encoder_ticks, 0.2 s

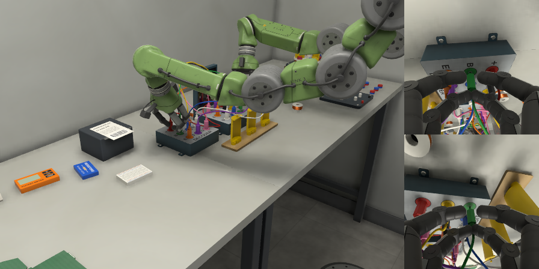R joints -5 26 45 28 154 136 -55, 578 -47 86, -20 39 -90, -96 -27 10, 12, tips 18 -14 131, 18 14 130, -18 6 145, -18 -6 143. L joints 19 24 33 46 159 134 -65, 610 261 81, 9 -46 -89, 99 -3 11, 12, tips 18 14 131, 18 -14 130, -18 -6 143, -18 7 144. Torso joints 694. Base. Camera -140 1025 560, 58 -69 -43, -76 -65 0
1986,2340,2555,2366,3801,3597,1426,12,18,-14,131,18,14,130,-18,6,145,-18,-6,143,2269,2327,2425,2572,3852,3578,1305,12,18,14,131,18,-14,130,-18,-6,143,-18,7,144,694,0,0,2048

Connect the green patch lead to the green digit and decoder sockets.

1985,2342,2536,2370,3810,3577,1436,12,18,-14,130,18,14,130,-18,-9,137,-18,1,140,2268,2331,2411,2569,3862,3559,1313,12,18,14,130,18,-14,130,-18,1,140,-18,-10,135,694,0,0,2048
